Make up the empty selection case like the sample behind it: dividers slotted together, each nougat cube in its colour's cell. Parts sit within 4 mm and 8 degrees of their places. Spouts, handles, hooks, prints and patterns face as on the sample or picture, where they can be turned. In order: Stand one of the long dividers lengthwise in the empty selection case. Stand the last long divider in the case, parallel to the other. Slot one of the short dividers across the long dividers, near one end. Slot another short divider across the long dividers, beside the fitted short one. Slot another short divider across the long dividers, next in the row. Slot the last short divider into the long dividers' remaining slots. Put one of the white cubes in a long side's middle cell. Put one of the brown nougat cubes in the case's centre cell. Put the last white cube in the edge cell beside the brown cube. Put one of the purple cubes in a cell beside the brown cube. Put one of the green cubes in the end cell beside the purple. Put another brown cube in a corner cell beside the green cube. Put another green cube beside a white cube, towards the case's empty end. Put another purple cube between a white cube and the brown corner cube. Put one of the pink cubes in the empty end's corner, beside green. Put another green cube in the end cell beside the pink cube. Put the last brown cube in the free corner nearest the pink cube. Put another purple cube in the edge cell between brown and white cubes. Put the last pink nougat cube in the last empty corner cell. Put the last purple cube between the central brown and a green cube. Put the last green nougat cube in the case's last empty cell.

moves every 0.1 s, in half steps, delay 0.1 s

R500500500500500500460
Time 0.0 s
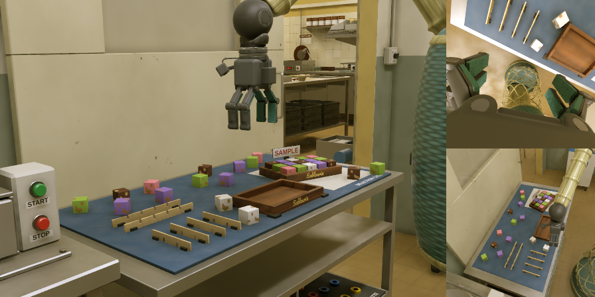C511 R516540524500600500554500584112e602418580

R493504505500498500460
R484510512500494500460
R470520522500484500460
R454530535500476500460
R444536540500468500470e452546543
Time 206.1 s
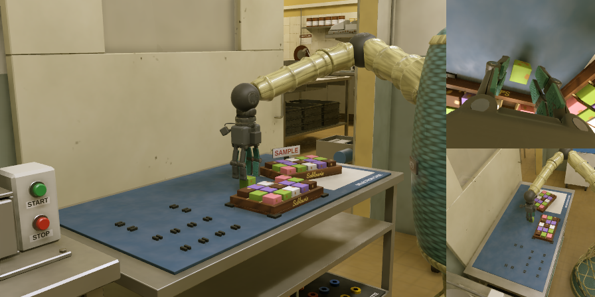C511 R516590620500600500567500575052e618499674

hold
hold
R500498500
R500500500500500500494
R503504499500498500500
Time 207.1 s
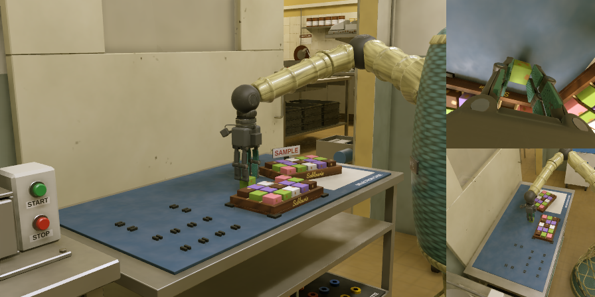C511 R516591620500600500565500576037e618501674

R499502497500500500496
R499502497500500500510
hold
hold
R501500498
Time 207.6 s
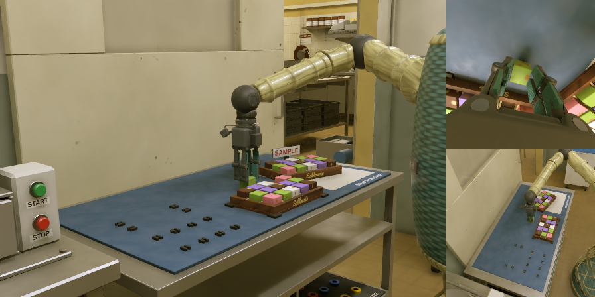C511 R516591619500600500565500576046e618501674

hold
R501498498500500500490
R500500500
R500500500
hold
hold
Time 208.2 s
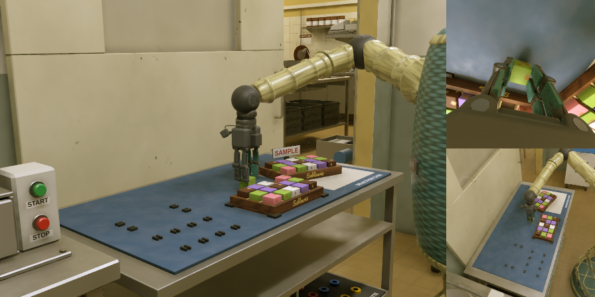C511 R516592619500600500565500576037e618501674

R501484498
R505464496
R519438481
R538424463500502500500
R558442443
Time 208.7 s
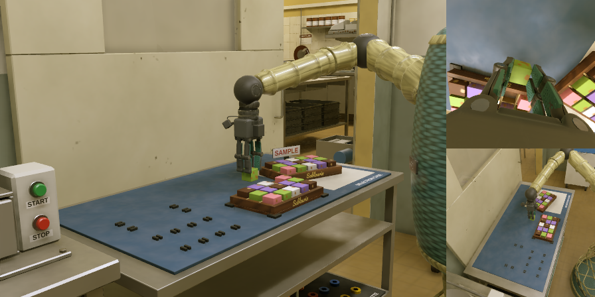C511 R519582617500600500565500576036e621500674

R574474430500502500500e533520506
R567498438e526526507
R549506456
R528510474
R513510489
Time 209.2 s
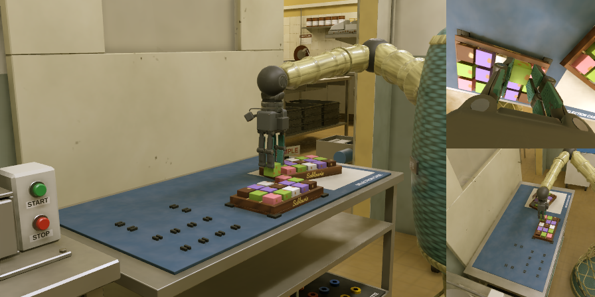C511 R534577603499600500566500575036e629504676

R506506497
hold
hold
R499498497
hold
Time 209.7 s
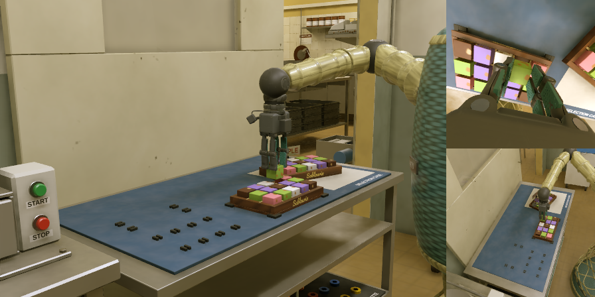C511 R536579602500600500566500575036e629505676

hold
hold
R498510499
R498522499500502500500
R500530500
R500532500
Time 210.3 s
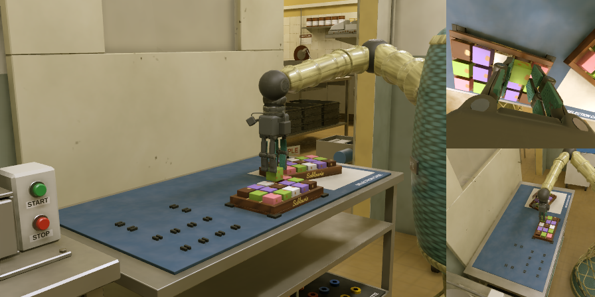C511 R535581602500600500567500574036e628505676

R501526498
R501516498500500500516
R500508500
hold
hold
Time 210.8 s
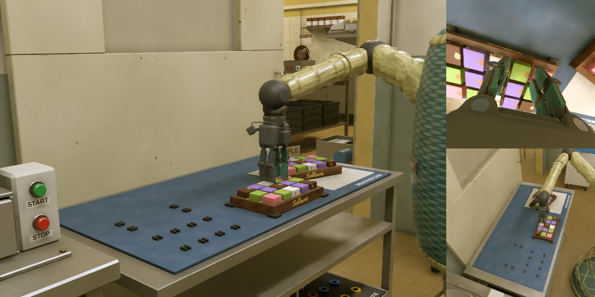C511 R535587602500600500567500574053e627505676

hold
hold
R499484497
R499466497500500500540
R503438495500500500540
R508414489500500500540
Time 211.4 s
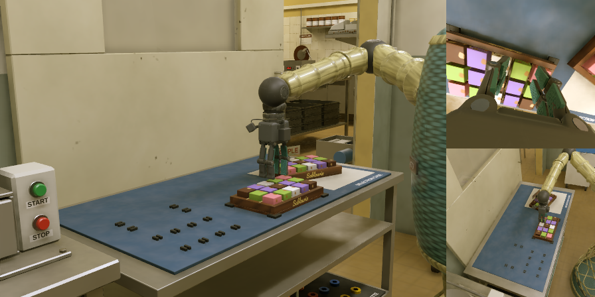C511 R535584602500600500567500574053e628505676

R517398473501500498536e506478497
R526396455501500498500e501468494
R537412440e498456490
R545436433
R539460439
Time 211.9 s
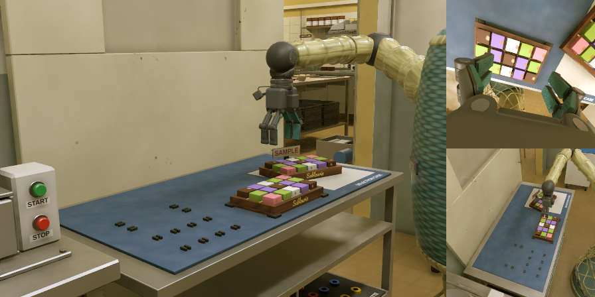C511 R541559593499600500567500574100e630498675

R529478454
R517488473e493490496
R508494486e493504501
hold
R500500496
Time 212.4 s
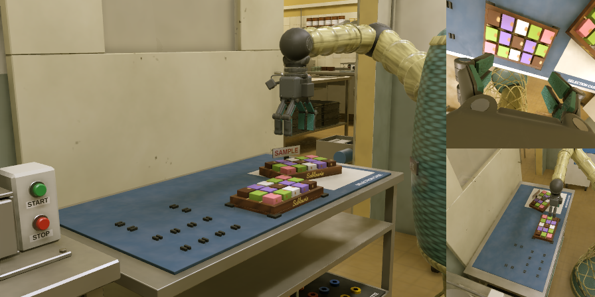C511 R548552583500600500567500574100e628492673

hold
hold
hold
hold
hold
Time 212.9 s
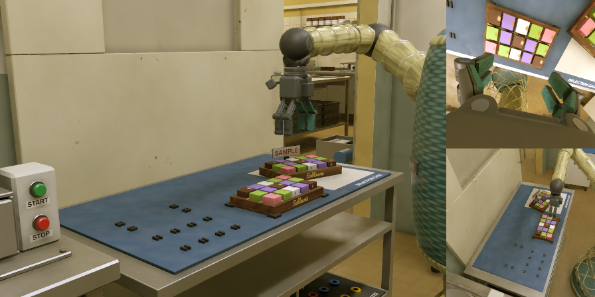C511 R548552583500600500567500574100e628492673

hold
hold
hold
R500500500
hold
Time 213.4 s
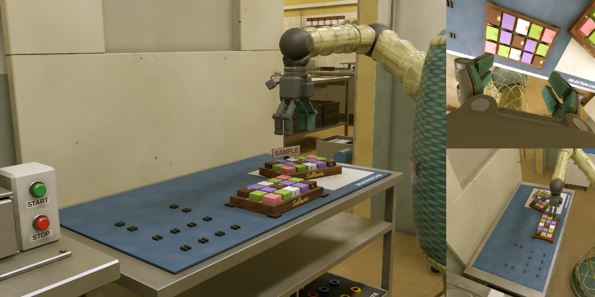C511 R548552583500600500567500574100e628492673

done
